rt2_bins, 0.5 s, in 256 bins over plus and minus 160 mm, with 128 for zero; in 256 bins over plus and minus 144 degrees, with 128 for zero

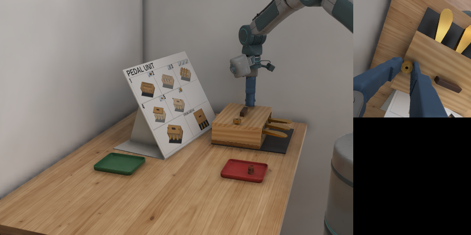R 516 502 95, 1 -3 -100, -98 -22 0, 24. Base. Camera -1160 123 561, 89 35 -30, 38 -93 2

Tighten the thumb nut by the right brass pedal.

0 132 137 128 129 127 72 197 128 128 128
